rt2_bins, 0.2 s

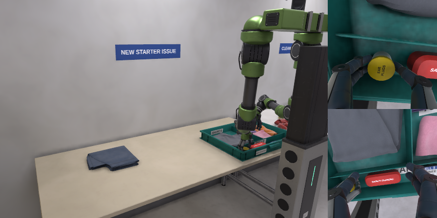R 427 -295 150, 8 2 -100, -11 -99 -3, 105, tips 0 -62 145, 12 60 147, -12 60 147. L 348 -129 44, 0 0 -100, -1 -100 0, 44, tips 0 30 145, 12 -31 146, -12 -31 146. Base. Camera -690 1209 815, 82 -50 -28, -53 -85 0

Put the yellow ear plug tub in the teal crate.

0 128 128 128 128 128 128 43 128 128 128 128 128 128 128 128 128 129 128 124 128 128 128 197 128 128 128 128 128 128 128 128 128 128 128 128
